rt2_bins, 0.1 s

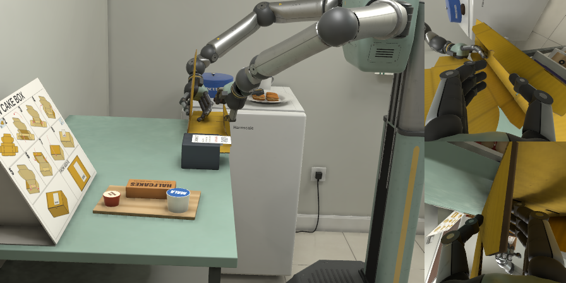R 649 -79 39, -4 80 -60, -93 -25 -27, 40, tips 0 -30 145, 23 21 145, 0 28 147, -23 28 147. L 548 90 106, 24 -78 -58, -16 55 -82, 41, tips 0 35 144, 23 -24 146, 0 -24 146, -23 -24 146. Base. Camera 636 1938 559, -2 -95 -30, -100 1 4

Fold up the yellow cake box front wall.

0 128 128 128 128 128 128 206 128 128 128 128 129 127 128 128 128 128 128 128 131 141 127 131 126 108 183 128 126 128 128 128 128 128 129 128 128 129 128 128 128 128
